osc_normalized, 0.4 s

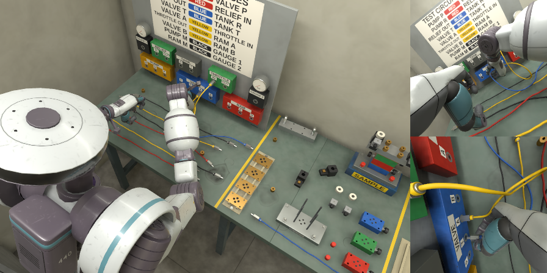R 828 230 897, 71 61 -34, -11 -39 -92, 1, tips 21 43 153, 24 72 155, 9 56 79. L 556 297 958, 42 -1 -91, -91 0 -42, 19, tips 24 -31 134, 25 -86 135, 9 -54 92. Base. Camera -71 -464 2067, 50 32 -80, 56 -83 2

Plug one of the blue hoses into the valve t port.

[0.046, -0.001, 0.003, 0.000, 0.000, 0.000, 1.00, 0.000, 0.000, 0.000, 0.000, 0.000, 0.000, 0.000, 0.000, 0.000, 0.000, 0.000, 0.000, 0.000, 0.000, 0.000, 0.68, 0.000, 0.000, 0.000, 0.000, 0.000, 0.000, 0.000, 0.000, 0.000, 0.000, 0.000, 0.000]
